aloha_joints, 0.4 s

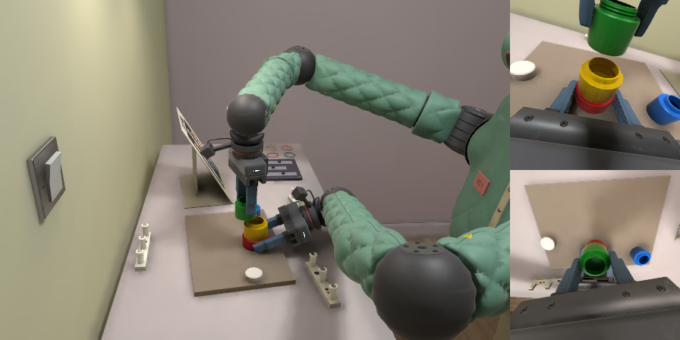R joints 108 27 -98 101 -75 87 -125, 746 5 124, 1 0 -100, 29 -96 0, 48. L joints 98 28 -110 128 -160 95 110, 719 2 28, 93 4 -37, 5 -100 0, 61. Torso joints 450. Camera 814 860 597, -9 -91 -41, -100 9 2
[1.719, 0.494, -1.917, 2.242, -2.790, 1.652, 1.925, 0.55, 1.888, 0.479, -1.709, 1.759, -1.308, 1.524, -2.176, 0.44, 0.450]

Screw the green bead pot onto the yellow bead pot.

[1.717, 0.495, -1.916, 2.241, -2.790, 1.649, 1.928, 0.50, 1.840, 0.505, -1.654, 1.819, -1.339, 1.555, -2.830, 0.40, 0.449]
